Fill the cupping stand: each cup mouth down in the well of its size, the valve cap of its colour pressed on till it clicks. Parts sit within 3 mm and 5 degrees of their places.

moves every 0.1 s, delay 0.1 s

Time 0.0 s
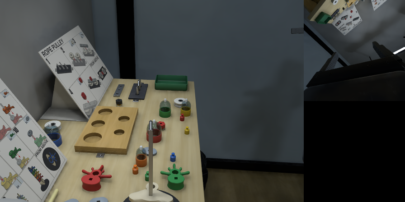C527 R631560512400506507491465407110e669489461

hold
B501500503
B505501512
B510501525
B515502537
B520503547
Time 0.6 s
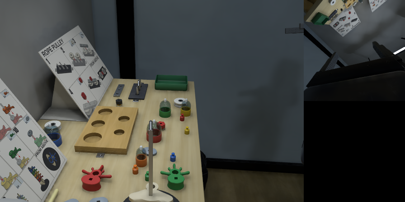C527 R624560512400506502496465406110e665489463

B524504557
B527504565
B529505571
B530505574
B531506577
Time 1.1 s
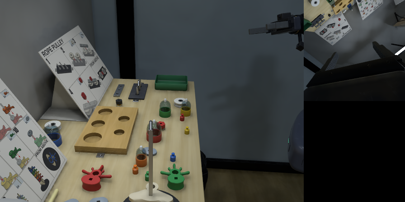C527 R589560508403506478518465408110e643489470

B531506576
B530505574
B529505570
B526504563
B522503555
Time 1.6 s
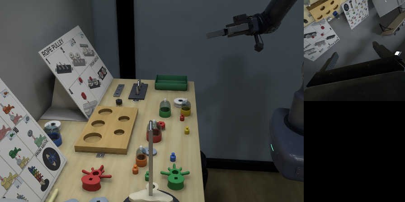C527 R552560493412506453543465417110e613489471

B518503545
B514502534
B509501522
B504500510
hold
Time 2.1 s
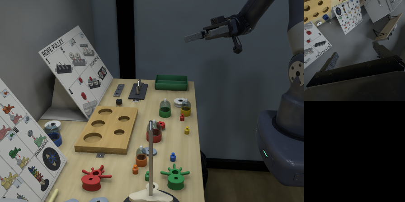C527 R535560482419506441553465423110e597489468

hold
R500501500
R500508499e500508500
R500516499e500517499
R500522500e500522500
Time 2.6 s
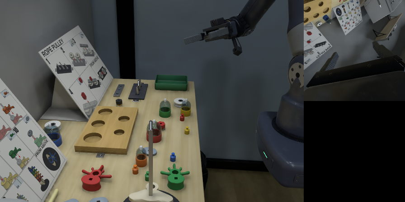C527 R536563482419506441553465423110e597490469

R500525500e499523503
R500524500e499522503
R500522499e500521501
R500519499e500520498
R500512500e501516495
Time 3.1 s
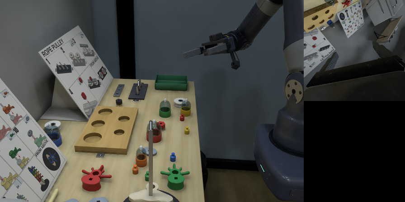C527 R536576482419506441553465423110e597503470

R500504500
hold
hold
hold
hold
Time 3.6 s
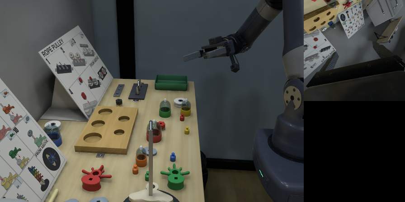C527 R536578482419506441553465423110e597506468

R495501497503498501466
R489503494507495503500
R482505492511493504500
R478506491513492505500
R476506490514490505500
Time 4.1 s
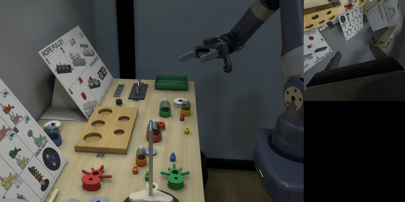C527 R528580479425511435562480425080e592507468

R476506490514490505500
R476507490515490505500
R476507490515490506500
R476507490515491506500
R476507490514491505500
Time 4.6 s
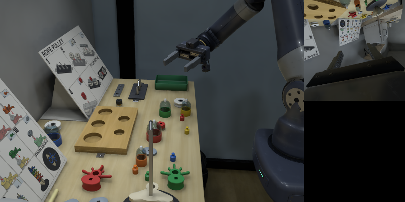C527 R516583474435522427576504435076e585509468

R476507490515490505500
R476507491515490506500
R476506491514491506500
R475507491515490505500
R475507491515490505500
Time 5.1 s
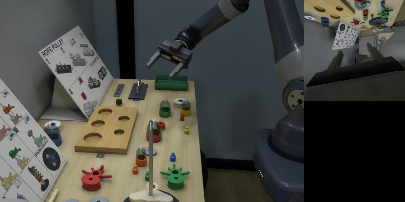C527 R501587468448538424585530457076e576511465

R476507491515490506500
R476507492515491506500
R475507492515491506500
R475507492515490505500
R476506492514490505500
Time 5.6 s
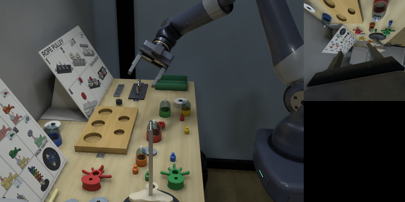C527 R489591464456552427586547481076e569513462

R476506492514490506500
R475506492515490506500
R475506492515491506500
R476506493515491506500
R476506493514491505500
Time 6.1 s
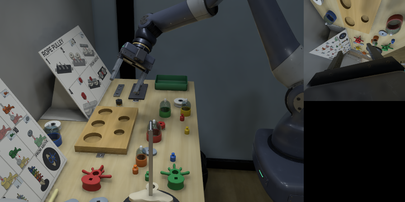C527 R475595459462567436582557512076e562515458

R475506493514490505500
R474506493515490506500
R474506493515490506500
R475505493515491506500
R475506494515491506500
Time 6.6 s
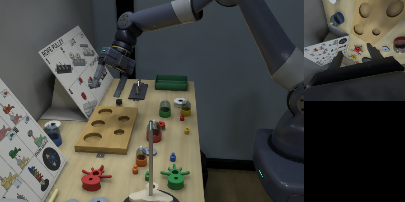C527 R461599455466579450571557542076e553520454

R475505493515490506500
R475505494514490505500
R474505494515490506500
R474506494515490506500
R474507493515490506500
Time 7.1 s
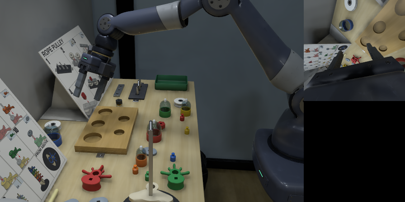C527 R446602451465588467554548569076e545525449

R474507494514491506500
R475507495514491506500
R475508496515490506500
R475510496515490506500
R475512496515490506500
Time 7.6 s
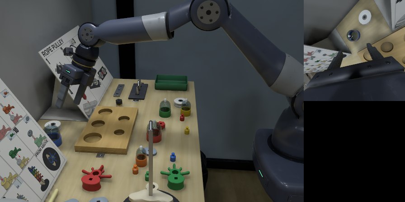C527 R432607448460590484535531588076e537533443

R475513497515490506500
R477513498514491505500
R479515499514491505500
R483516500513491505500
R488513501510493505500
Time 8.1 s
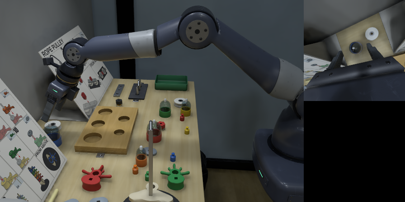C527 R419615447452588501516508598076e529543438

R492509502507496504500
R497504501504498502500
hold
hold
hold
hold
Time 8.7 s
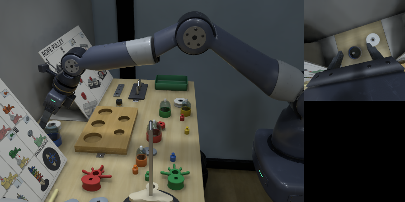C527 R416619447449586506510499599076e527546436

hold
hold
R501498500
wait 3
R502510498
R503521496499499500500
R503528495
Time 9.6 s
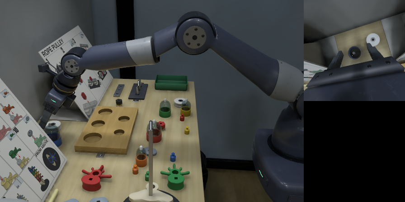C527 R416620447448586506510499599076e527547436

R503527496500499500500
R503526497
R502520499
R501510500
hold
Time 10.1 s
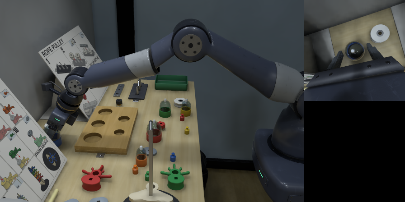C527 R417634445449586505509500600076e525552436

hold
R501499501499500500470
hold
R501499500500500500500
hold
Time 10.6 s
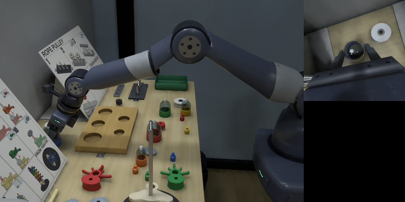C527 R417635445449586504509501600058e525552436

R501499500
hold
hold
hold
R501486500
R502472500
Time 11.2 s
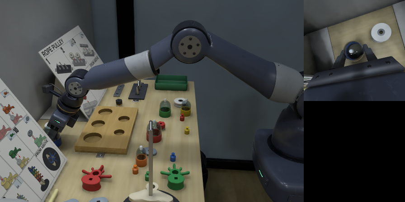C527 R417635445449586504509500600056e525552436

R509460500
R519456500500501500500
R534462500
R547477499
R554492499
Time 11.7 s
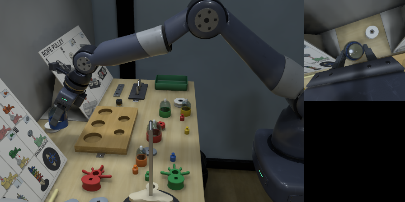C527 R427616445449586505510500600056e534536435

R552503499
R542513499
R530519499
R517522500
R508520500
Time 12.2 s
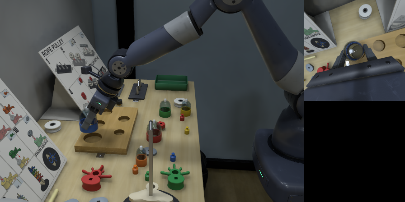C527 R449621444449586505510500600056e547520435

R503512500
hold
hold
hold
R501499501
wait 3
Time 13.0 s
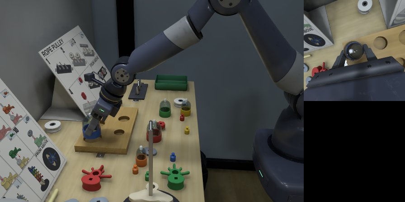C527 R450625444449586505510500600056e546522435

R501500501
R501502502
R501504503
R501504503
R501504502
R501504501
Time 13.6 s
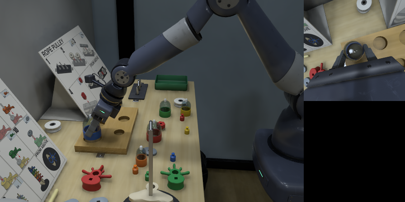C527 R450627445449586505510500600056e545523436

R501505500
R501505500
R501505500
R501505500
R501505500
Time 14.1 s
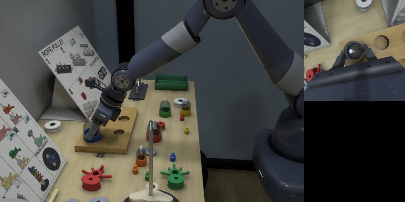C527 R450631445449586505510500600056e543524436

R501504500
R501504500
R501505500
R501504500
R501499500
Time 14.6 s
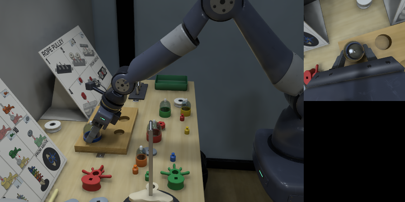C527 R450633445449586505510500600056e542525436

hold
hold
hold
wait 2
R501499500500500500515
hold
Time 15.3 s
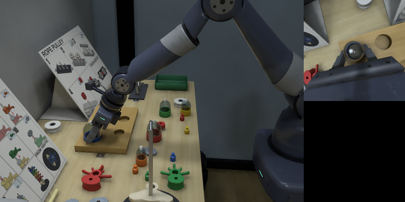C527 R450633445449586505510500599060e542525436

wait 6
R501499501
hold
hold
hold
R505487500
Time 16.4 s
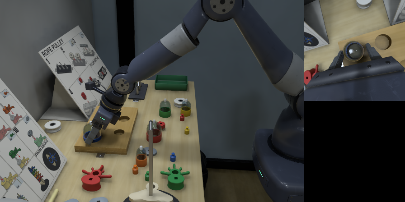C527 R450633445449586505510500599071e542525436

R511475500499501499500
R524469502499502496500
R537469504499503494500
R548476505499504493500
R556485506499505492500
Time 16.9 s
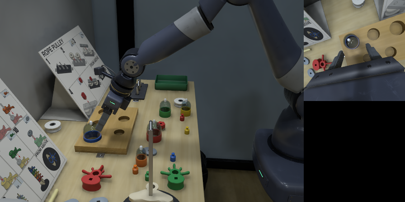C527 R462620446454589506513501599071e552516435

R558493507499504492500
R558497507499504492500
R555501507499504493500
R549503506499503494500
R537507505
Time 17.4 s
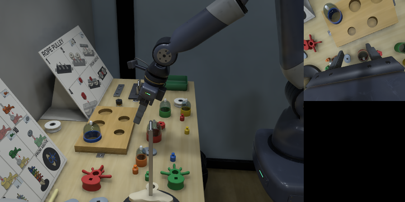C527 R492617450467594507521500598071e571505435

R524509503
R512506502
hold
hold
hold
hold
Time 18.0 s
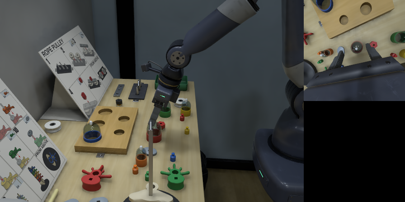C527 R500620451469595507522500598071e576503435

hold
R500500500
hold
R500500500
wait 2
R500509502500496500500
R500519503500492500500
R500526503499492499500
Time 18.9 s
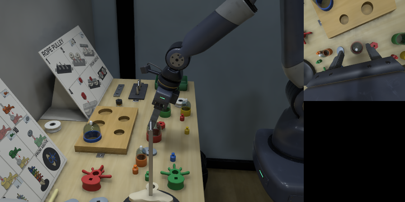C527 R500623452469595506518500598071e574503436

R499526503499493500500
R499524502500496500500
R501520501
R501511500
hold
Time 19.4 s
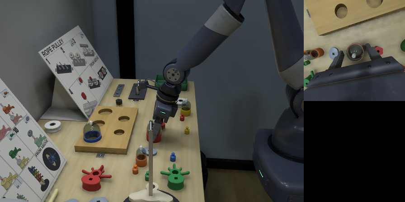C527 R500636453469595503509500600071e564509440

hold
R501499500500500500469
hold
hold
hold
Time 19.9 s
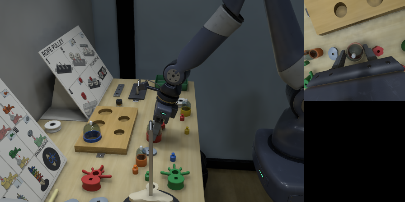C527 R500636453469595503509500600051e563509440

hold
hold
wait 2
R500489500
R499477501
R496466505500503500500
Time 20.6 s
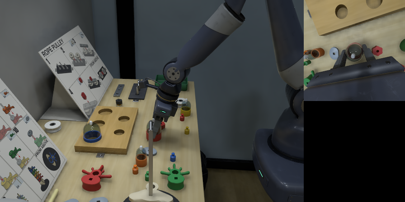C527 R499633453469595503509500600050e564508440

R490461511500506500500
R479464518500507500500
R470473525500507500500
R464484531500507500500
R462492533500507500500
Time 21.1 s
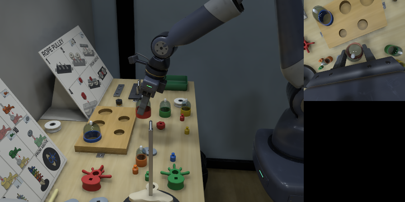C527 R487615463470595506521501598050e568507441

R461497533501507501500
R461499533501507501500
R461501532500506501500
R462504532500506501500
R467508527501506500500
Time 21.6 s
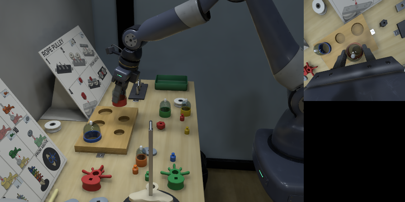C527 R467615479470595509532501595050e555516448

R473512523501505500500
R480516517
R485519513
R492519507
R497517503
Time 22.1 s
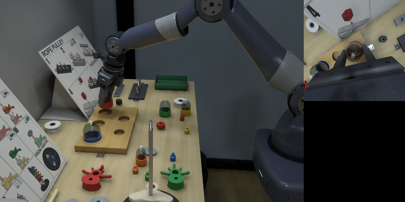C527 R454624489471595511537500593050e543530454

R500509501500500501500
R501503500
hold
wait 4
R501498499
hold
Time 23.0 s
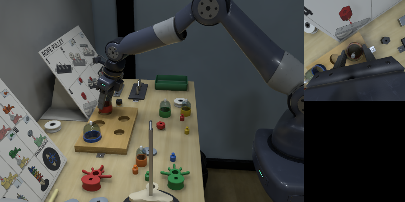C527 R454627490471595511537500593050e541532455

hold
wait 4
R501500500
R500502500
R499504500
R500504499
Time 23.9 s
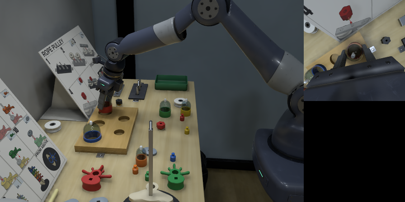C527 R454628489471595511537500593050e541533455

R501504499
R501505500
R501506500
R501505500
R501504500
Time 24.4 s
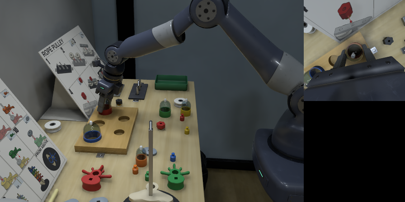C527 R454631489471595511537500593050e540534456

R501504500
R501505500
R501504500
R501499500
hold
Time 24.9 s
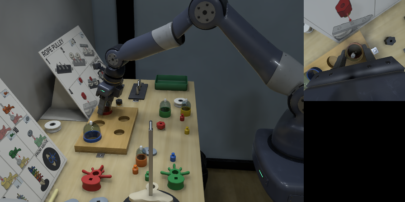C527 R454633489471595511537500593050e539535456

hold
hold
hold
hold
R501499500500500500515
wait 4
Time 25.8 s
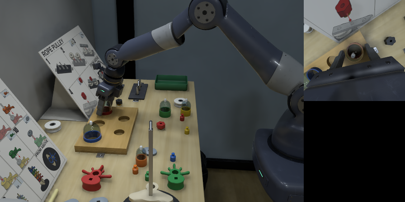C527 R454633489471595511537500593065e539535456

hold
R503488499
R507476499500501500500
R520468499500503501500
R534471501500505500500
R546476503500506500500
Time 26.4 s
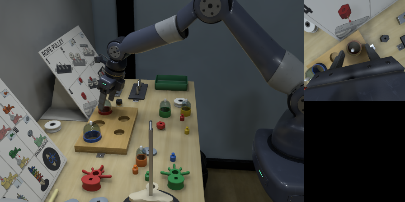C527 R457625489471595512539500592065e544529455

R551486504500506500500
R554493504500506500500
R556496504500506500500
R555498504500506500500
R554499504501506500500
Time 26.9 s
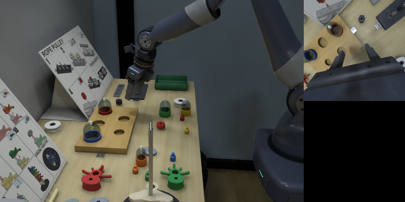C527 R487618492471595516550501587065e566510451

R550501504501505500500
R544504503500503500500
R532507502
R520508502500501499500
R510505501
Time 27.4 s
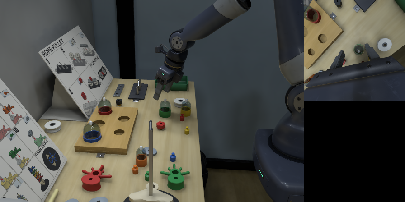C527 R509619493472594518555500583065e576505450

R504502500
R501500500
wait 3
R500500500
hold
R500500500
hold
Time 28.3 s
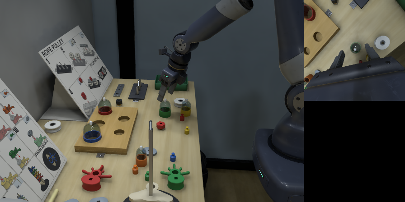C527 R511621494473594519556500583065e576505450

hold
R500509500
R500520501
R499526501
R500525501
R500522500
